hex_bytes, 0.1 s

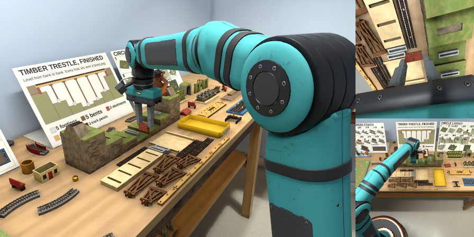R -110 347 815, 0 100 0, -84 0 54, 35. Base. Camera 445, 0 38 92, 100 1 0

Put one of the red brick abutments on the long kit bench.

7E17EB8BB800800800BB1800800800
